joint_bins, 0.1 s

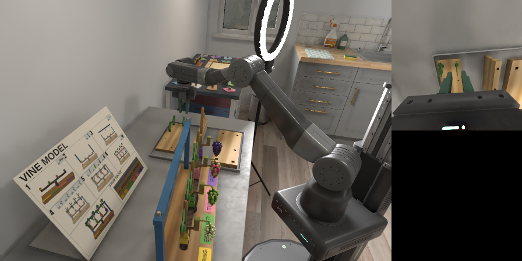R joints 62 65 29 0 86 62, 341 -674 110, 0 1 -100, -83 56 0, 22. Torso joints 408. Base. Camera 742 434 692, -34 -79 -51, -93 37 4

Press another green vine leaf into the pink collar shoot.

128 129 128 128 128 128 50 128 128 128 128
